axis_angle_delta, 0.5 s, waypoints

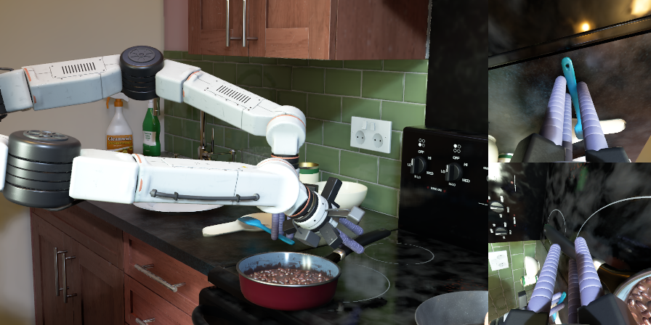R 910 134 72, 58 59 -56, 44 -81 -39, 29. L 750 331 21, -2 2 -100, -71 -70 0, 23. Camera 895 -1142 454, -15 97 -18, 99 16 1

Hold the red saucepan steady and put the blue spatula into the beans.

right position: 0.0 0.0 0.0; rotation: 0.28 -0.01 -0.96 0.1; gripper: 1.9
left position: -0.2 0.1 3.7; rotation: 0.15 0.99 0.02 0.2; gripper: 1.5
